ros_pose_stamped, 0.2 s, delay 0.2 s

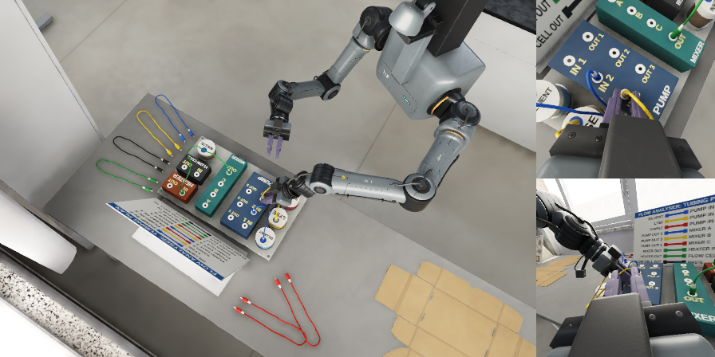R 621 13 923, 61 79 0, 79 -61 0, 20. L 702 120 833, 47 -36 -81, -61 -79 0, 19. Base. Camera 1025 611 2249, -23 -35 -91, -88 47 4
right_pose: {position: {x: 0.6214, y: 0.0132, z: 0.9233}, orientation: {x: -0.633, y: -0.313, z: -0.635, w: 0.313}}
right_gripper: {position: 0.0200}
left_pose: {position: {x: 0.7023, y: 0.1201, z: 0.8328}, orientation: {x: 0.900, y: -0.306, z: 0.294, w: 0.101}}
left_gripper: {position: 0.0190}
base: {forward: 0.0000, left: 0.0000, turn_left: 0.000}

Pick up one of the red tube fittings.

right_pose: {position: {x: 0.6211, y: 0.0134, z: 0.9228}, orientation: {x: -0.633, y: -0.313, z: -0.635, w: 0.313}}
left_pose: {position: {x: 0.6991, y: 0.1220, z: 0.8372}, orientation: {x: 0.900, y: -0.306, z: 0.294, w: 0.102}}
left_gripper: {position: 0.0239}
